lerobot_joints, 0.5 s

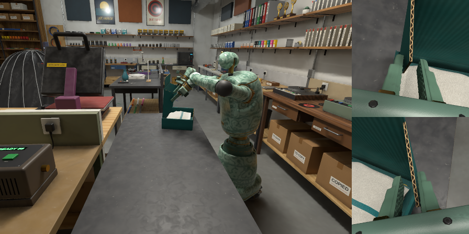R joints 111 47 -75 128 94 -99 89, 552 -132 1018, 68 21 -71, 36 -93 6, 21. L joints 127 46 -96 121 -139 83 44, 589 141 1015, 70 -17 -70, -24 -97 -1, 21. Torso joints 191. Base. Camera 729 1507 1349, -11 -94 -32, -99 11 2
{"right_j1.pos": 110.8, "right_j2.pos": 47.0, "right_j3.pos": -75.1, "right_j4.pos": 127.7, "right_j5.pos": 94.2, "right_j6.pos": -98.6, "right_j7.pos": 89.1, "right_grip.pos": 19, "left_j1.pos": 126.5, "left_j2.pos": 46.0, "left_j3.pos": -95.9, "left_j4.pos": 121.0, "left_j5.pos": -138.5, "left_j6.pos": 83.0, "left_j7.pos": 43.7, "left_grip.pos": 19, "t1.pos": 190.5, "forward.pos": 0.0, "left.pos": 0.0, "turn_left.pos": 0.0}

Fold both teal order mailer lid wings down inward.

{"right_j1.pos": 110.2, "right_j2.pos": 48.5, "right_j3.pos": -74.4, "right_j4.pos": 127.3, "right_j5.pos": 94.3, "right_j6.pos": -97.7, "right_j7.pos": 86.9, "right_grip.pos": 4, "left_j1.pos": 126.4, "left_j2.pos": 47.9, "left_j3.pos": -95.7, "left_j4.pos": 120.6, "left_j5.pos": -137.5, "left_j6.pos": 82.1, "left_j7.pos": 41.8, "left_grip.pos": 4, "t1.pos": 190.5, "forward.pos": 0.0, "left.pos": 0.0, "turn_left.pos": 0.0}
